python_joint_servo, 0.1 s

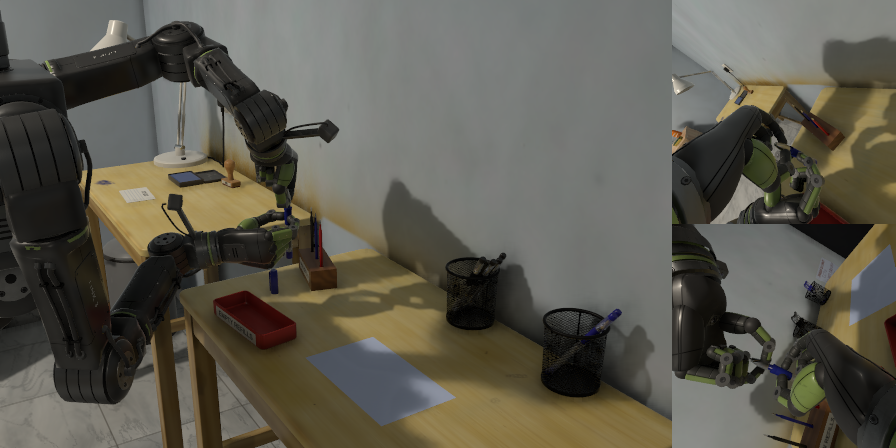R joints 5 -5 -52 97 87 74 -1, 467 -3 159, 95 24 22, 26 -96 -8, 2, tips 18 33 107, 19 55 109, 6 45 63, -10 43 56, -22 42 51. L joints 103 -3 -106 89 79 -112 143, 458 2 183, 6 13 -99, -56 -82 -14, 1, tips 18 -34 106, 20 -55 108, 6 -45 62, -10 -42 56, -22 -42 51. Torso joints 364. Base. Camera -32 -1092 564, 45 83 -33, 88 -48 -2
right.servo_j([0.095, -0.089, -0.910, 1.688, 1.524, 1.300, -0.014])
right.gripper.move(0.002)
right.move_thumb(0.018, 0.033, 0.107)
right.move_index(0.019, 0.055, 0.109)
right.move_middle(0.006, 0.045, 0.063)
right.move_ring(-0.010, 0.043, 0.056)
right.move_little(-0.022, 0.042, 0.051)
left.servo_j([1.800, -0.054, -1.844, 1.559, 1.373, -1.953, 2.491])
left.gripper.move(0.001)
left.move_thumb(0.018, -0.034, 0.106)
left.move_index(0.020, -0.055, 0.108)
left.move_middle(0.006, -0.045, 0.062)
left.move_ring(-0.010, -0.042, 0.056)
left.move_little(-0.022, -0.042, 0.051)
torso.move(0.364)
base.move(0.000, 0.000, 0.000)

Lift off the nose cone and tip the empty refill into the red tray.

right.servo_j([0.095, -0.089, -0.910, 1.693, 1.526, 1.299, -0.018])
right.gripper.move(0.000)
right.move_thumb(0.018, 0.041, 0.104)
right.move_index(0.020, 0.046, 0.102)
right.move_little(-0.021, 0.042, 0.051)
left.servo_j([1.777, -0.046, -1.800, 1.554, 1.341, -1.994, 2.473])
left.gripper.move(0.000)
left.move_thumb(0.018, -0.038, 0.104)
left.move_index(0.020, -0.049, 0.104)
torso.move(0.362)
